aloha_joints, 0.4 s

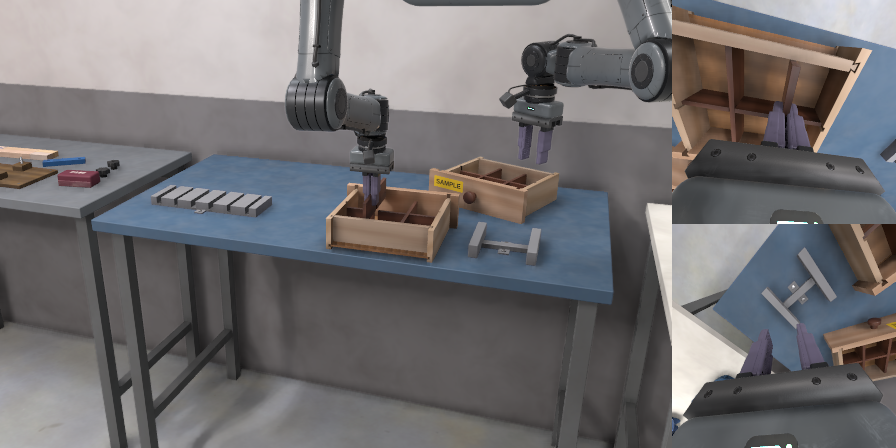R joints -48 8 -7 138 -23 -90 85, 157 -195 236, 1 0 -100, 79 61 1, 36. L joints -24 7 -23 105 18 -79 -13, 260 150 104, 2 -1 -100, 33 94 0, 7. Torso joints 767. Base. Camera -1286 261 654, 93 -2 -37, -2 -100 -1
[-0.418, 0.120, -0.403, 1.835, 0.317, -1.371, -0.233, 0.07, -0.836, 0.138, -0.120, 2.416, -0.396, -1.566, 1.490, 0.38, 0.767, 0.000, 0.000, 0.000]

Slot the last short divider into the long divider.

[-0.219, 0.321, -0.815, 1.738, 0.618, -1.403, -0.085, 0.00, -0.837, 0.137, -0.119, 2.419, -0.396, -1.567, 1.488, 0.38, 0.766, 0.000, 0.000, 0.000]
